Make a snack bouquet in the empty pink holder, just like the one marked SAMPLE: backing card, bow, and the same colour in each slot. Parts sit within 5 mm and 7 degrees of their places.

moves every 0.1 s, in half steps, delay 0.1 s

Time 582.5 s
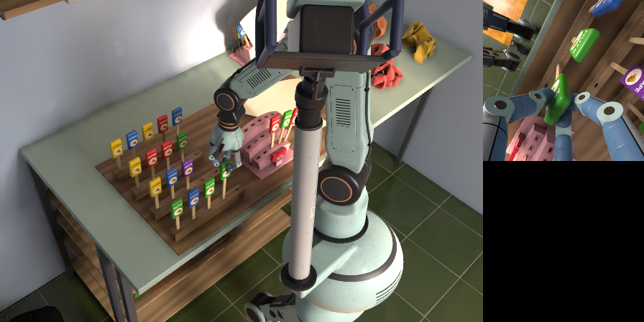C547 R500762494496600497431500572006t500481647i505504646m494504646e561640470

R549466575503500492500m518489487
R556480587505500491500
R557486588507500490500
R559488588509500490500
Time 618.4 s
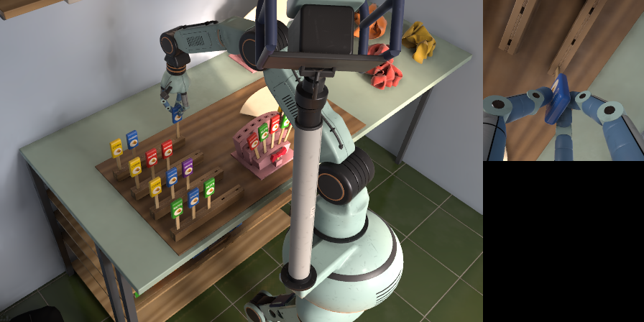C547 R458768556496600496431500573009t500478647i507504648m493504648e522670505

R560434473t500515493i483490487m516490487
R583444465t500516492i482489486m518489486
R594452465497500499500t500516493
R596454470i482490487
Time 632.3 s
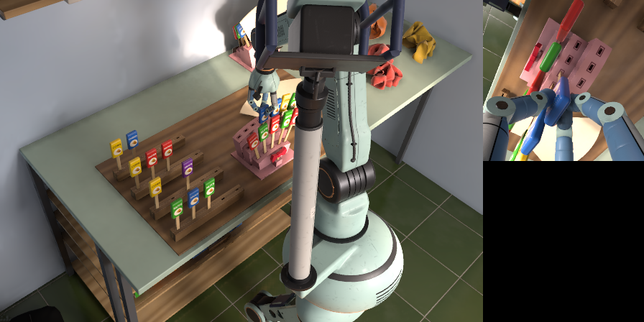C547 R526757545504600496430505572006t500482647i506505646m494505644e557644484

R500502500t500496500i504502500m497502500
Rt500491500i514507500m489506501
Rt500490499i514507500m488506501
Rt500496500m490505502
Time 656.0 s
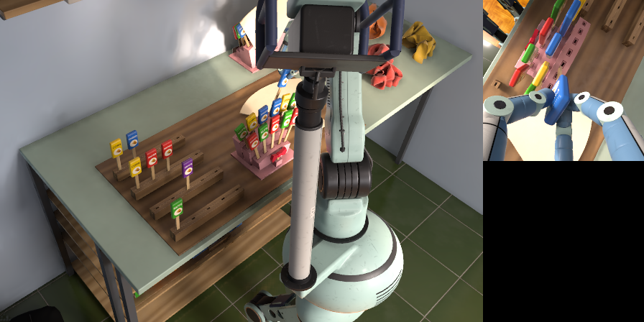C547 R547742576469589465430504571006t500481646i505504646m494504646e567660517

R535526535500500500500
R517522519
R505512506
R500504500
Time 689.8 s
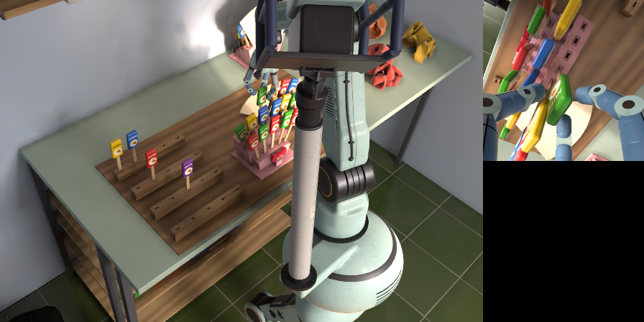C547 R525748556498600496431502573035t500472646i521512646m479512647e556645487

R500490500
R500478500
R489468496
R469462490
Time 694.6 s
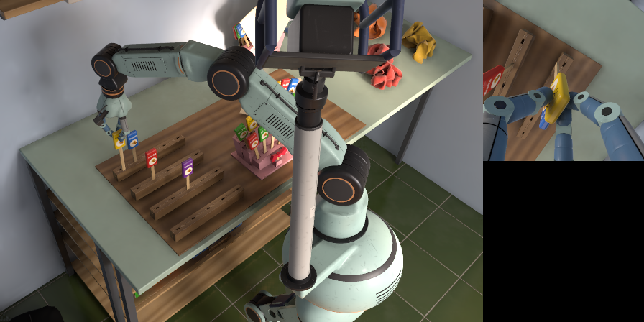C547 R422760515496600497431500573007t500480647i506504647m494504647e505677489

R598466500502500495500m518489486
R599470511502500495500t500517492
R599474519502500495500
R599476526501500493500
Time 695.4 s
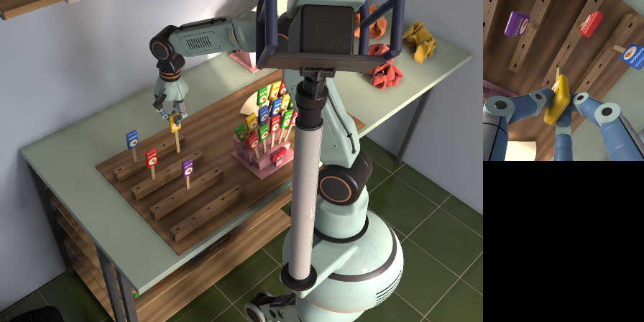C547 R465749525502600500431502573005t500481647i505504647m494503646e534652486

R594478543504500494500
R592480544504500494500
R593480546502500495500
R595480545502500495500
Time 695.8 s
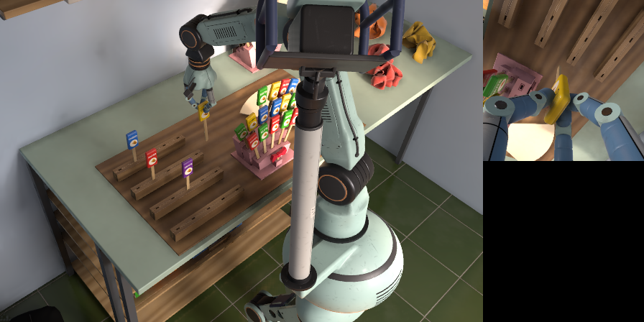C547 R482745533505600502431502573005t500481647i505504647m494503646e542648484

R595480545504500494500
R593480542504500494500
R591482538
R584484530500500496500
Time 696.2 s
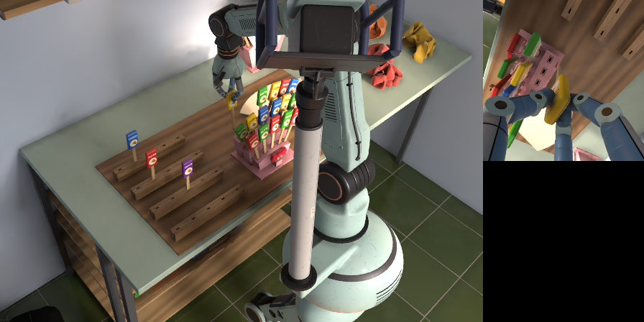C547 R503740542508600504431503573005t500481647i505504647m494503646e552644481

R564492522
R544500515
R521504508
R508504503
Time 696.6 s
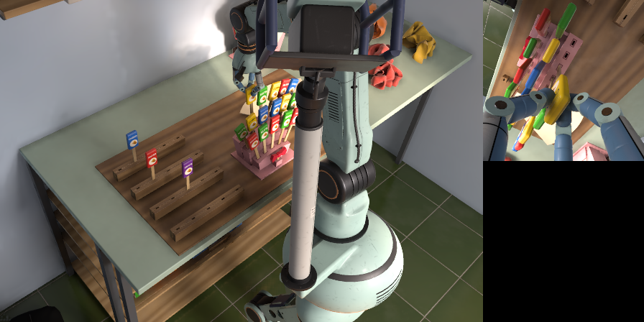C547 R515739546509600503432504573005t500481647i505504647m494503646e557643479

hold
hold
hold
R496502502
R494506505
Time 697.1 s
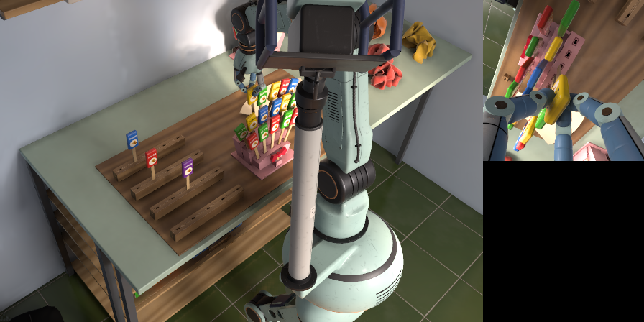C547 R515740547509600503432504573005t500481647i505504647m494503646e557643479

R495510504
R499512503
R503516501
R504520500501500502500
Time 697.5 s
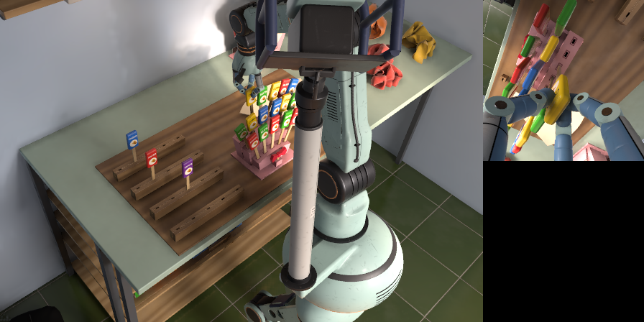C547 R515742547509600503432504573005t500481647i505504647m494503646e556643481

R504522500
R505524502501498502500
R505522502
R503518501
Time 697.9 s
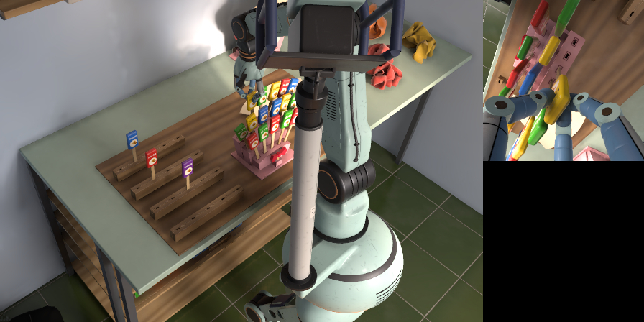C547 R516747548508600504431503572005t500481647i505504647m494503646e555644482

hold
R500504500
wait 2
Rt500513495i485491490m514492491
R500502500t500504498i495497497m505497497
Rt500499500i501500500m499500500
Rt500497500i503501500m497501500
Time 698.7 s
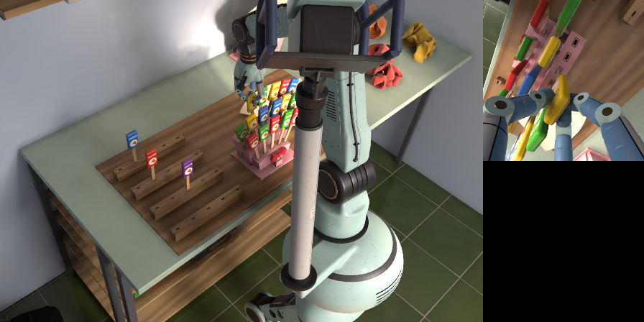C547 R516748548508600504431503572008t500480647i506504647m493504647e555644482

Rt500495500i504502500m496502500
Rt500489500i515508500m486508500
Rt500490499i515508499
Rt500498499
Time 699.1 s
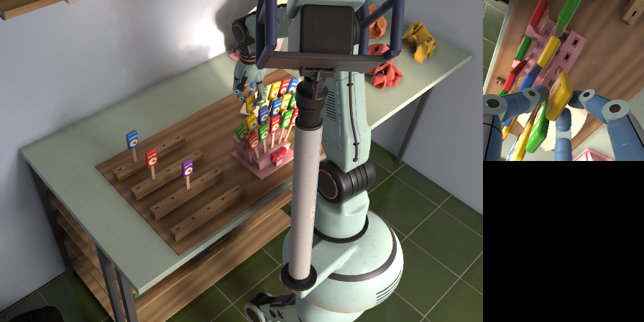C547 R516749548508600504431503572030t500470647i516510647m483510646e555644482

Rt500505500i505503500
hold
hold
hold
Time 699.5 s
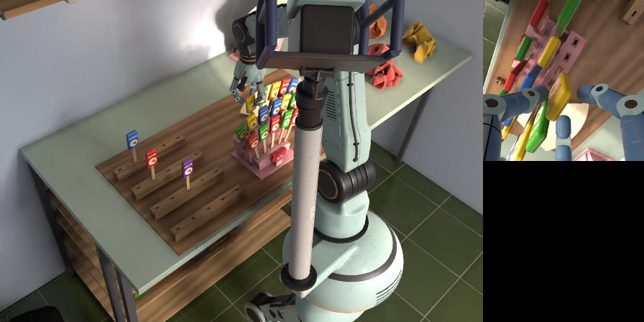C547 R516749548508600504431503572034t500475647i522513647m478512647e555644482

hold
R500498500
R500496500
R499486498
R496476495
R483468490
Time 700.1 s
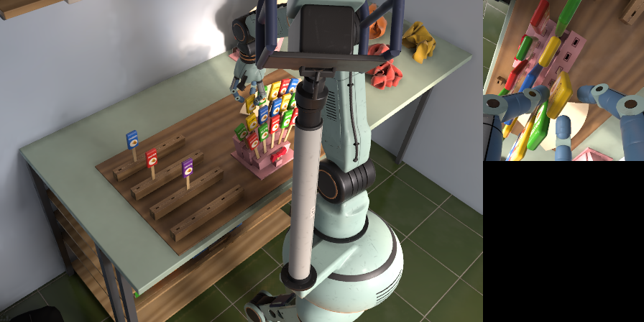C547 R516746547508600504431503572034t500475647i522513647m478512647e556643481

R468466482
R442486469499500503500
R422510458
R413522453497500503500
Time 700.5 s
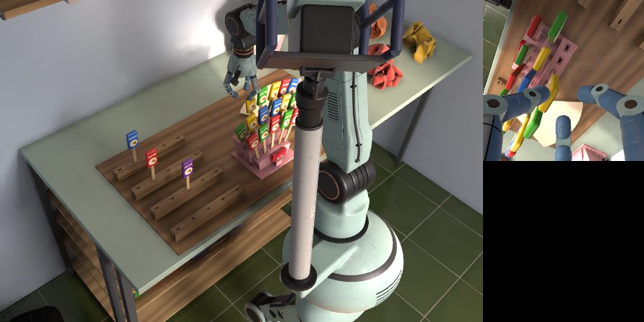C547 R507742542507600504431502572034t500475647i522513647m478512647e554644480

R413526453496500506500
R413526453496500506500
R413528453496500506500
R414528455494500507500
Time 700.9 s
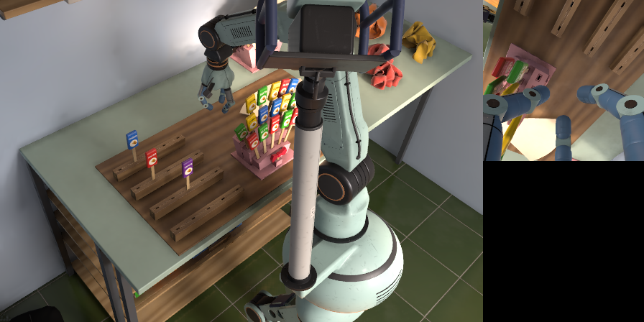C547 R490747533505600502431502572034t500475647i522513647m478512647e548646482

R414528455494500507500
R414528455496500506500
R414530455497500508500
R413532453497500508500
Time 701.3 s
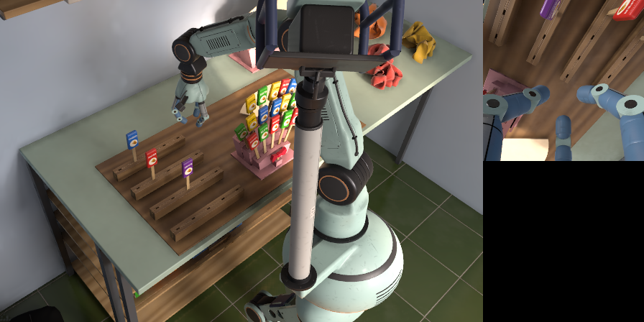C547 R469753522501600499431501572034t500475647i522513647m478512647e535651485

R416532454496500506500
R415534457496500506500
R419538457
R436548465497500503500
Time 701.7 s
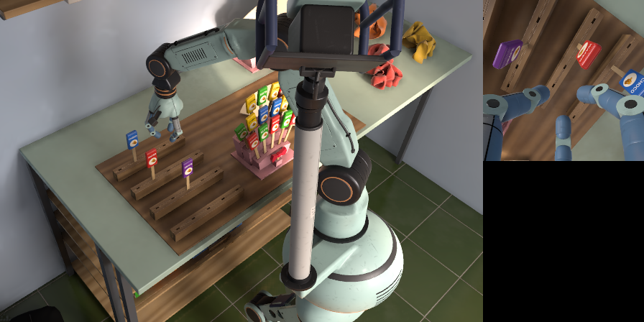C547 R451761512498600497431500572034t500475647i522513647m478512647e523659485

R460556479
R479554492
R493544499
R500524500
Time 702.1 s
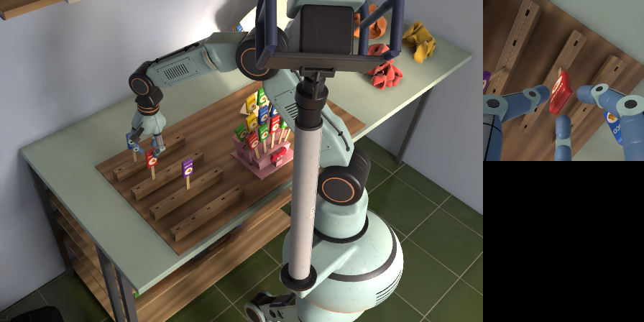C547 R443772507497600496431501572034t500475647i522513647m478512647e515664486

hold
hold
hold
R499500503t500506500i496497500m505498500
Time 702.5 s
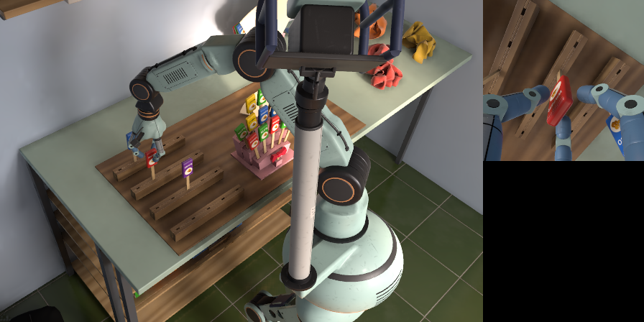C547 R443774507496600496431500572034t500475647i522513647m478512647e515665486

R495500504
R497500503t500506500i496497500m505497500
Rt500506500i495497500m505497500
Rt500503500m504497500
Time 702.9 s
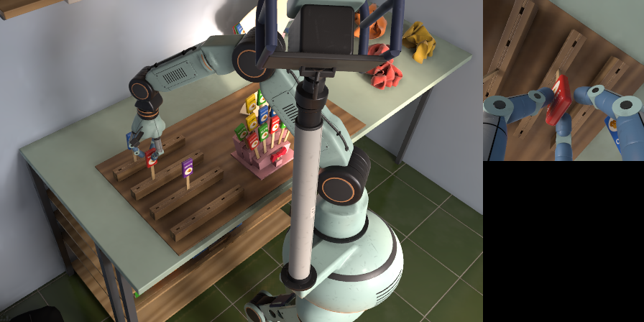C547 R443774508497600496431501572024t500481647i518510647m483510647e515665486

Rt500500499i495497500m505497500
Rt500499499i495497500m505497500
Ri495497500m505497500
Ri495497500m505497500
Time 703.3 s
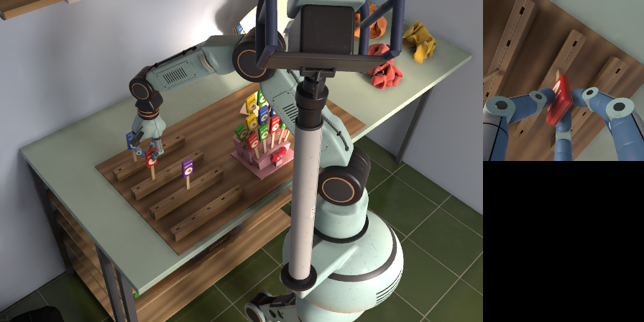C547 R443774508496600496431500572016t500480647i512507647m488507647e515665486

Ri495497500m505497500
R500496500i494497499m501499499
R500480500i494496499
R503462501t500507497i493495495m508495495
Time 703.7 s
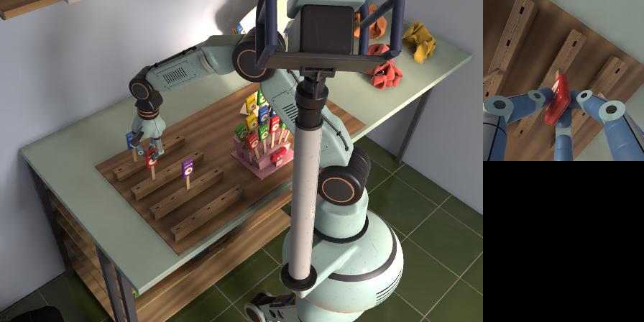C547 R443773508496600496431500572010t500479647i508505648m492505647e516664486

R511444506t500513495i487492490m515491491
R525432511t500517492i482489486m520488487
R550436524503500497500
R574448533506500493500
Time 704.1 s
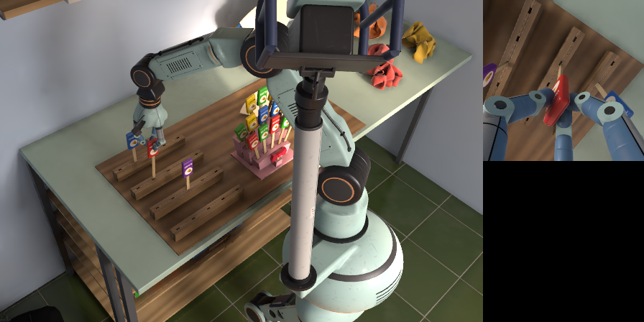C547 R445762509496600496431500572006t500481646i506504646m494504646e521660485

R584460537507500490500
R587464538508502488500
R590466541509502485500
R590468541509500485500
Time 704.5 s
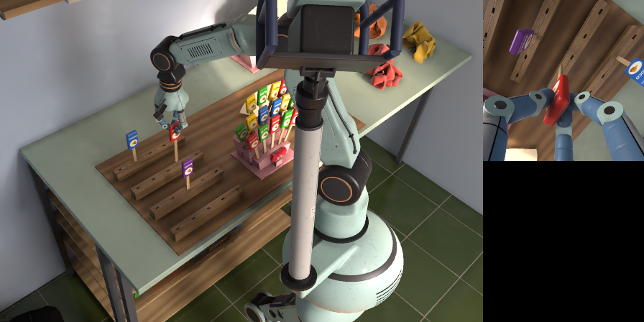C547 R465751518503600502431501573006t500481646i506504646m495504646e536651483

R590472539510500487500
R590474539511500486500
R590474541511500484500
R590476541509500485500
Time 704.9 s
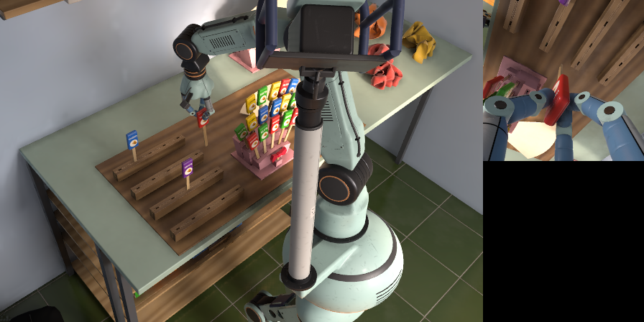C547 R482746526510599508431501573006t500481646i506504646m495504646e544647481

R588482540508502488500
R578488537507500490500
R560496530504500494500
R540504521
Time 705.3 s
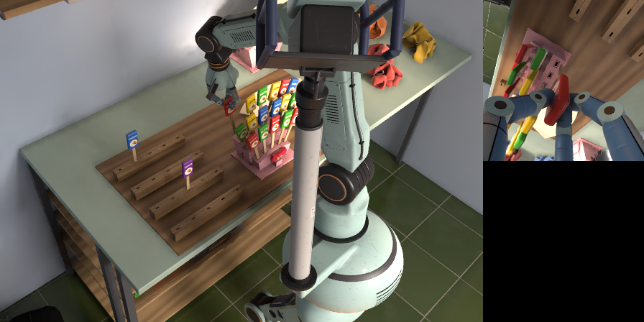C547 R502741536518597514432503573006t500481646i506504646m495504646e553643478

R520506511
R506504504
hold
R500502500
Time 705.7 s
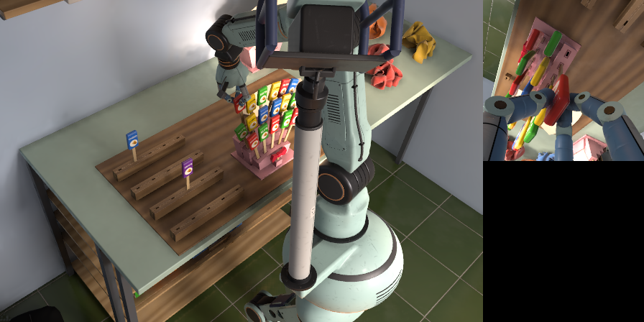C547 R506742538519597514432503573006t500481646i506504646m495504646e553643478

hold
hold
R503500501
R504502505
R504502505
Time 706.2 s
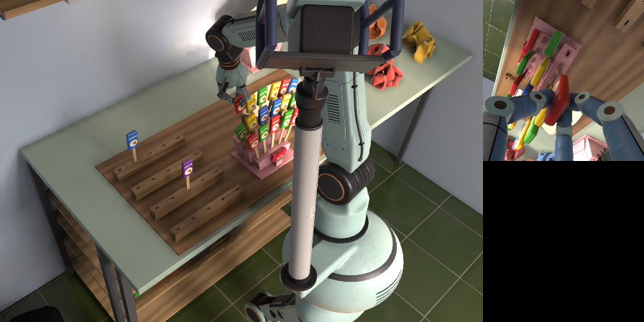C547 R506743538519597514432503573006t500481646i506504646m495504646e553643478

R503502503
R503506501
R503510501
R502516504
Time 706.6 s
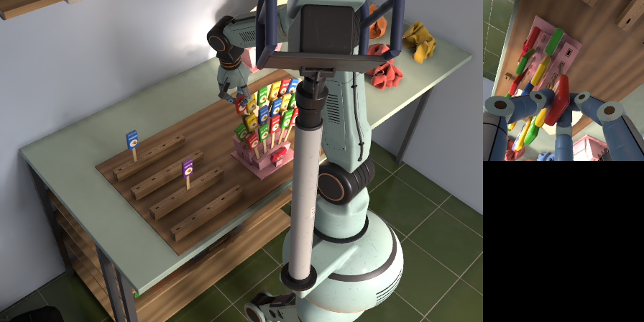C547 R507744539519597514432503573006t500481646i506504646m495504646e553643478

R502520504502500499500
R503524501504502498500
R502524499503502497500
R503522501
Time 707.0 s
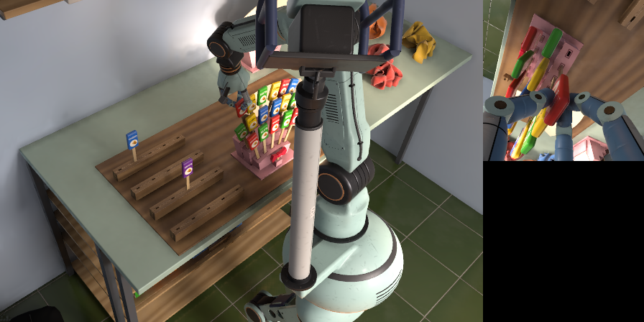C547 R508748539521597515432503574006t500481646i506504646m495504646e552644479

R501518502502500499500
R501512502
hold
hold
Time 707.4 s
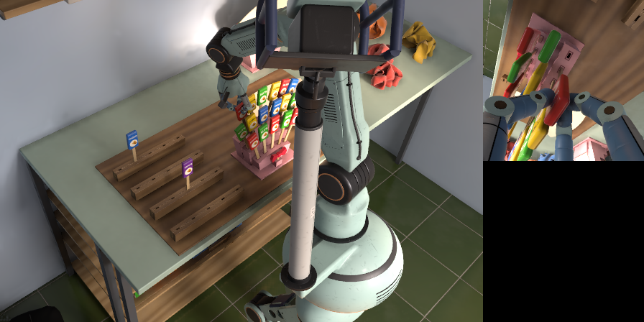C547 R508751539521596516433503574006t500481646i506504646m495504646e550645481

Rt500512495i487492491m513492491
Rt500504498i495497497m505497497
R500500500t500499500i501500500m499500500
Rt500497500i503501500m497501500
Rt500495500i504502500m496502500
Rt500489500i513508500m486507501
Rt500491500i513507500m486507501
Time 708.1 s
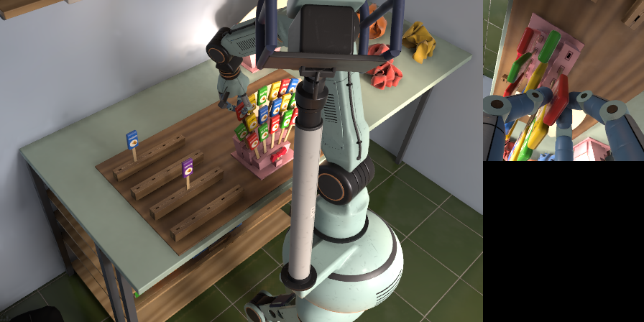C547 R508751539521596516433503574014t500476647i510506646m492506646e550645481

Rt500498500
Rt500505500
hold
hold
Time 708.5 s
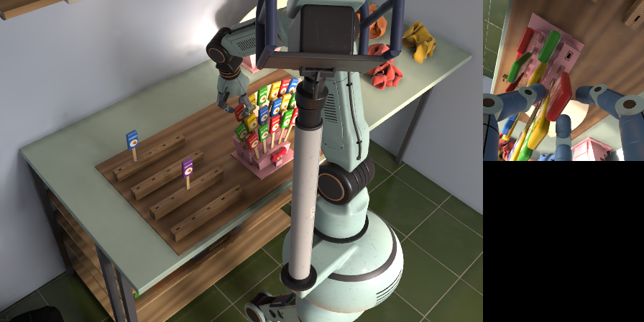C547 R508751539521596516433503574034t500473647i521512646m479512647e550645481

R500498500
R500496500
R497486497
R490474493
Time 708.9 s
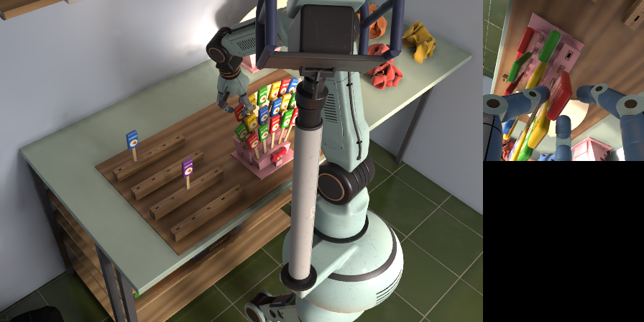C547 R508751539521596516433503574034t500475647i522512646m479512647e551644480

R473468488
R450470485
R421490485495500504500
R401510485493500510500
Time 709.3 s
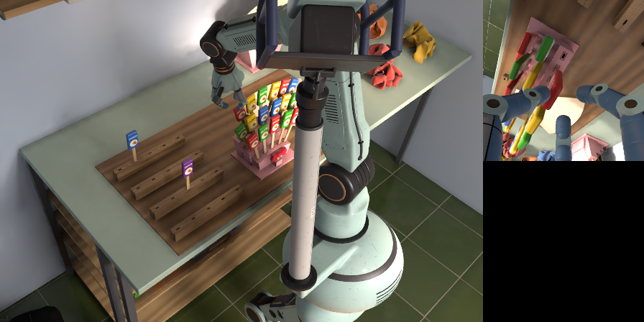C547 R502745537521596516433503574034t500475647i522512646m479512647e550644480

R393522486491500510500
R393526486490500513500
R393528486490500513500
R395526486490500513500
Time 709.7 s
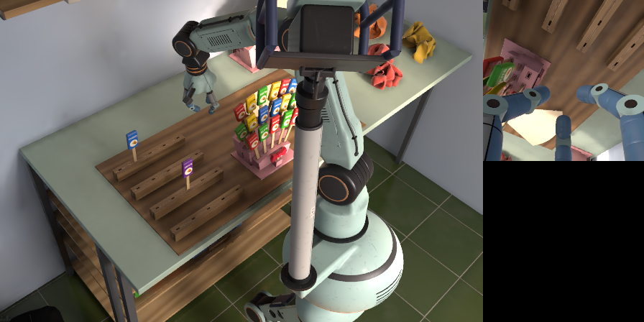C547 R477749533514599510433502574034t500475647i522512646m479512647e535652486

R393528486491500515500
R393530486491498515500
R396530487490498513500
R395530486490500513500
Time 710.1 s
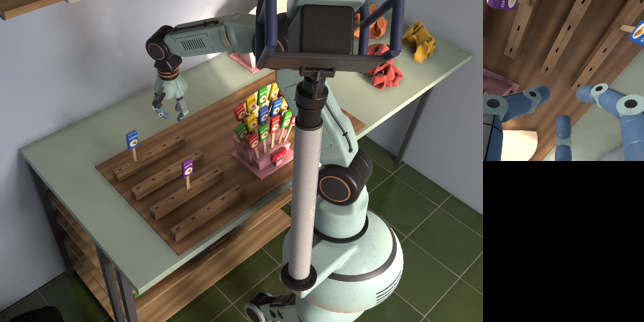C547 R454755530505600503432502573034t500475647i522512646m479512647e521662491

R395532486490500513500
R400538488492500512500
R416550489495500509500
R438558493
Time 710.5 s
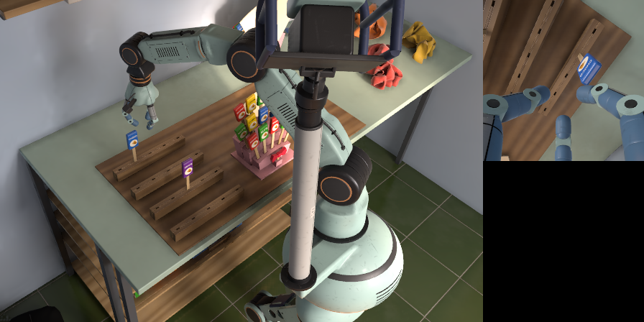C547 R432762526498600497432501573034t500475647i522512646m479512647e508676494

R466556498500500504500
R489548500
R500528500
hold
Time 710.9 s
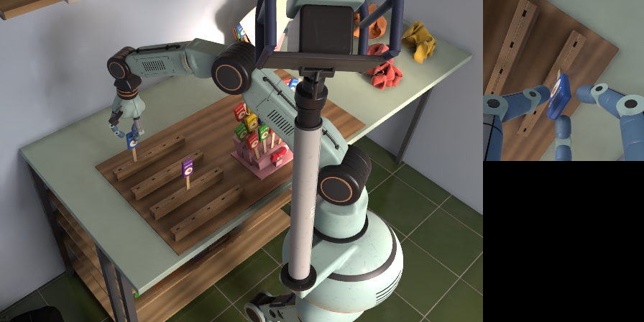C547 R426773526497600496432501573034t500475647i522512646m479512647e504682495

hold
hold
R497502503t500505500i496498500m505498500
R496502506500498500500
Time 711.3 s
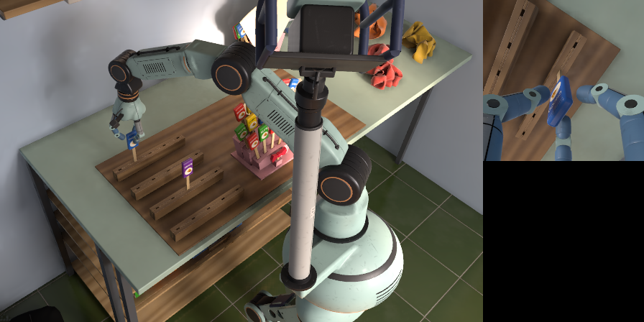C547 R426774526496600496432500573032t500476647i521512646m479512647e503682495

Rt500505500m505497500
Rt500505500i496498500m505497500
R500500500t500505500i496498500m504497500
Rt500500499i496498500m505497500
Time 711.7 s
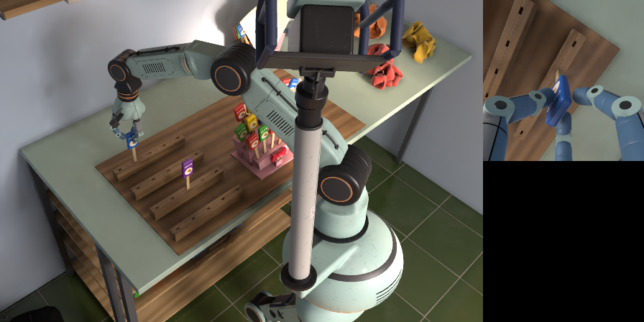C547 R425774526496600496431500573022t500481647i517510646m485509647e503683495

Rt500499499i496498500m505497500
Ri496498500m505497499
Ri496498500m505497500
Ri496497500m505497500
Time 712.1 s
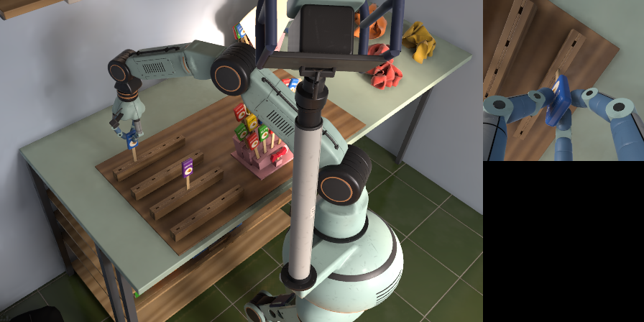C547 R425774526496600496431500573014t500480647i512507647m490506647e503683495

R500496500i496497500m500500499
R500482500i496497500m499500499
R502462499i495497500
R513442501i495497500
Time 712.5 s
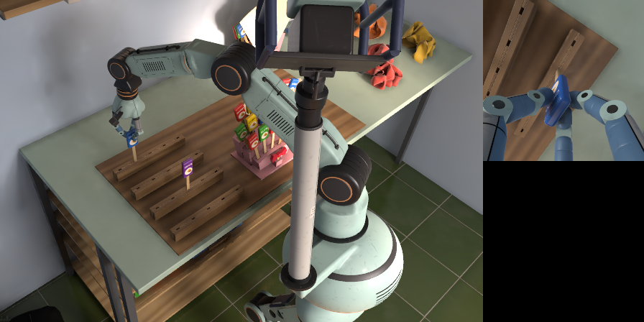C547 R425770526496600496431500573012t500479647i508505647m491506647e504681495

R529432502502500499500t500503499i496497497m504498498
R558440503504500494500t500510496i490493492m511493494
R582452503509500490500t500515493i484490487m517490489
R595462501511500486500t500516493i483489487m517490489
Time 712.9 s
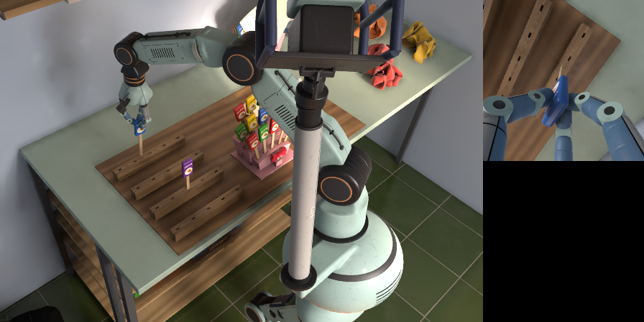C547 R437758527499600500431500573006t500481646i505504646m494504645e513669492

R598468498512500482500
R599472497515502480500
R601474496515502480500
R601476494515500480500
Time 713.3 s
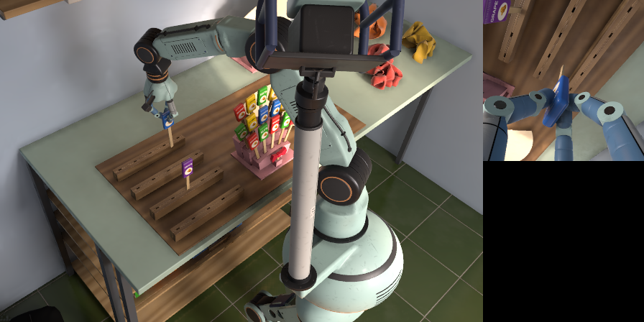C547 R459751527511599510432500573006t500481646i505504646m494504645e526657487

R599480497514500478500
R600484499514500478500
R600486499513500481500
R597490501512500484500
